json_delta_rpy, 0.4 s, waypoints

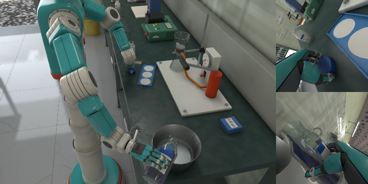R 270 -498 137, 65 -39 -65, 39 -56 73, 58, tips 10 -5 82, 14 64 84, 3 64 83, -8 63 80, -18 62 71. L 301 163 13, 0 0 -100, -22 -98 0, 39, tips 10 -6 82, 14 -55 83, 2 -55 83, -9 -50 80, -18 -50 72. Camera 129 -867 741, 15 75 -65, 98 -20 0

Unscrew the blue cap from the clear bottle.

{"right": {"position": {"x": -0.5, "y": 0.1, "z": 0.4}, "grip": 0.69, "thumb": {"thumb_x": 1.1, "thumb_y": 41.4, "thumb_z": -4.6}, "index": {"index_x": -0.4, "index_y": -19.9, "index_z": 0.4}, "middle": {"middle_x": -0.2, "middle_y": -13.8, "middle_z": -1.1}, "ring": {"ring_x": 0.4, "ring_y": -5.0, "ring_z": 0.3}, "little": {"little_x": 0.1, "little_y": -0.9, "little_z": 0.3}}, "left": {"position": {"x": 0.3, "y": -0.1, "z": 0.1}, "rotation": {"roll": -0.8, "pitch": -0.1, "yaw": 0.0}, "grip": 0.37, "thumb": {"thumb_x": 1.9, "thumb_y": -28.3, "thumb_z": -6.9}, "index": {"index_x": -0.5, "index_y": 17.1, "index_z": -3.1}, "middle": {"middle_x": 0.1, "middle_y": 9.9, "middle_z": -1.9}, "ring": {"ring_x": 0.4, "ring_y": 2.0, "ring_z": 0.4}, "little": {"little_x": 0.0, "little_y": 0.1, "little_z": 0.0}}}
